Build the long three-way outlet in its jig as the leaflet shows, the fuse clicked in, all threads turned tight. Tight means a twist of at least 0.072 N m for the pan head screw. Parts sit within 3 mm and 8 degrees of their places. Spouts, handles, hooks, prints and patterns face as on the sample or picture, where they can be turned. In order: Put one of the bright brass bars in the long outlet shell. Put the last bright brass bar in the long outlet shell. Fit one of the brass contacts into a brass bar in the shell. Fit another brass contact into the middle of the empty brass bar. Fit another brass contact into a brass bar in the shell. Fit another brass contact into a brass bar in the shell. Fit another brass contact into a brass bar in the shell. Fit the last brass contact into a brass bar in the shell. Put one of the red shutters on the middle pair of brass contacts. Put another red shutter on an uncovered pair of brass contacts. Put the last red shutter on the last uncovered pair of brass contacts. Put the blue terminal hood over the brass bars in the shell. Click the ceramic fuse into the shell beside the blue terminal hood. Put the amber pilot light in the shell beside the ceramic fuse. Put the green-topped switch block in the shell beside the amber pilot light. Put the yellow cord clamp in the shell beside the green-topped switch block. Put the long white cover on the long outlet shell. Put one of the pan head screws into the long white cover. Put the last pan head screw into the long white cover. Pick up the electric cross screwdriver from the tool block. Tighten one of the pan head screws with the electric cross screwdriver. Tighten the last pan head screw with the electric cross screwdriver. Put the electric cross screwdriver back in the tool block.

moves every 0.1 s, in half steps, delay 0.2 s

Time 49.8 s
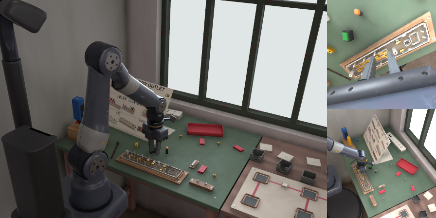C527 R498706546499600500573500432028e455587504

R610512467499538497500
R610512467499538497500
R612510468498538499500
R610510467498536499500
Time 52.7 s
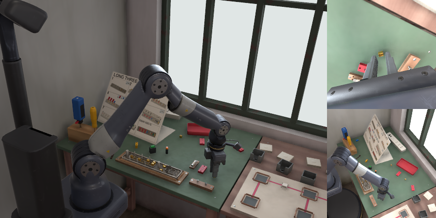C527 R560720528500600500518500402021e497608507

R498502499
hold
R498500499500500500479
hold
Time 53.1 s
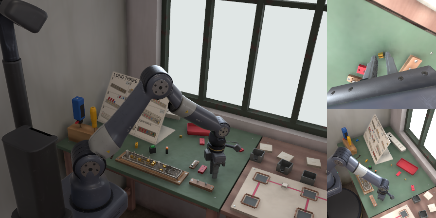C527 R560721528500600500518500402021e498608507

hold
hold
hold
hold
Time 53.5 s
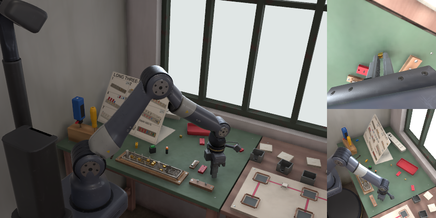C527 R560722528500600500518500402011e498608507

R497490501
R494480501500498500500
R483470503500494500500
R467464506500488500500
R433464512500480500500
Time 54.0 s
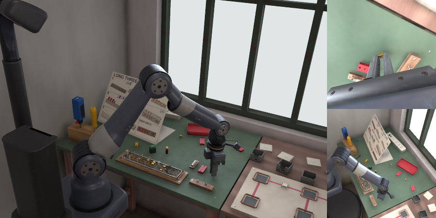C527 R559719528500600500519500402010e497607507

R404468519500470500500
R389474523500462500500
R385480525502458501500
R386484523501456503500
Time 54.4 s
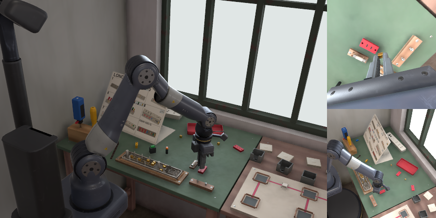C527 R544712531500600500536500407010e486599506

R386486523499454502500
R386486523500454500500
R385486522502456501500
R388490522501460503500
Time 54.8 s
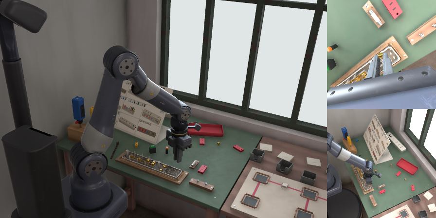C527 R519708537500600499565499424010e469591505

R389494523499464502500
R409502519500472500500
R435510513502482501500
R465512508501492503500
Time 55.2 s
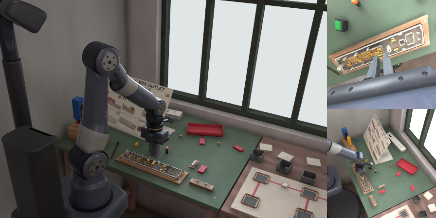C527 R495706541501600499584499446010e454586501

R488510504
R497506501
R500502500500498500500
hold
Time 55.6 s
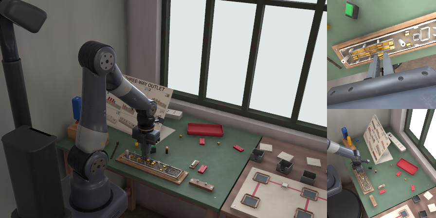C527 R488709543500600499587500451010e451586501

hold
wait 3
R503500499
hold
hold
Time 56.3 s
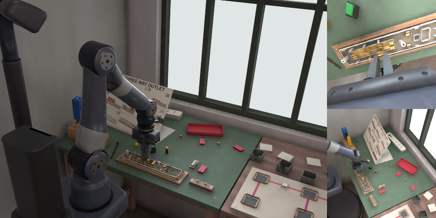C527 R488709543500600499587500451010e451586501

hold
R499510497
R499520497
R500524500
R500522500
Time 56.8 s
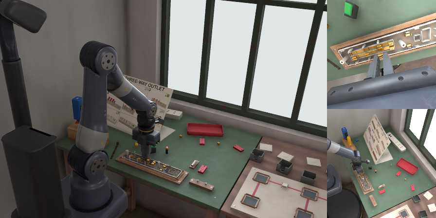C527 R488710543500600499587500451010e452586502

R501520498
R499518497
R498514499
R500510500
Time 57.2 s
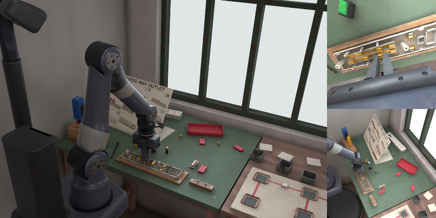C527 R489715543500600499587500451010e455587505

R500510500
R501510498
R500512500
R501514498
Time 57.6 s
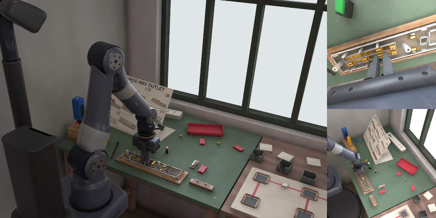C527 R488717543500600500587500451010e457588507

R501516498
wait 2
R500510500
R501504498
R501502498
R500500500500502500510
